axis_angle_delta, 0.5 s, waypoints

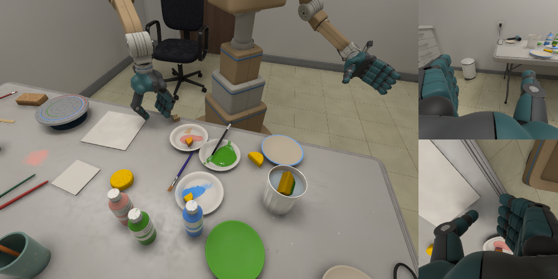R 256 -607 54, 4 -2 -100, -15 99 -3, 46, tips 0 -38 181, 43 35 184, 14 35 184, -14 35 184, -43 35 184. L 559 318 99, 81 -58 -9, -58 -81 1, 156, tips 0 97 180, 43 -93 183, 14 -93 183, -14 -93 183, -43 -93 183. Camera 959 -724 589, -61 33 -72, 47 88 1

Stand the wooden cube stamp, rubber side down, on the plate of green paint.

right position: 0.3 0.5 2.2; rotation: 0.09 0.14 -0.99 0.5; gripper: 4.6; thumb: 0.0 0.0 0.0; index: 0.0 0.0 0.0; middle: 0.0 0.0 0.0; ring: 0.0 0.0 0.0; little: 0.0 0.0 0.0
left position: 0.0 0.0 0.0; rotation: -0.77 -0.61 0.18 0.1
